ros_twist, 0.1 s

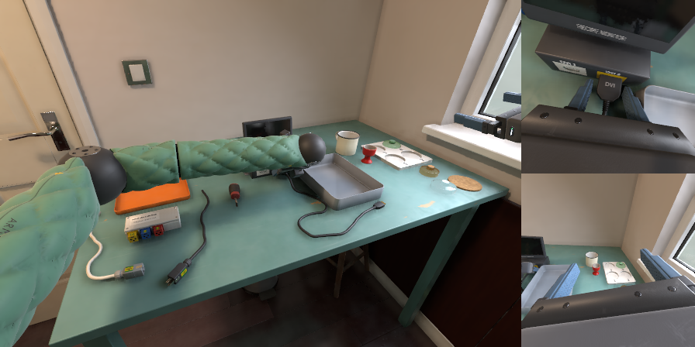R 578 -646 297, 100 -6 -7, -3 -94 35, 110. L 854 -264 23, 70 11 -71, 15 -99 0, 54. Camera 149 -27 459, 84 -19 -52, -22 -98 0

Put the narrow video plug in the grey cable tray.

right_twist: {linear: {x: 0.000, y: 0.000, z: 0.000}, angular: {x: 0.00, y: 0.00, z: 0.00}}
right_gripper: {position: 0.110}
left_twist: {linear: {x: -0.031, y: -0.003, z: 0.035}, angular: {x: 0.00, y: 0.00, z: 0.00}}
left_gripper: {position: 0.054}
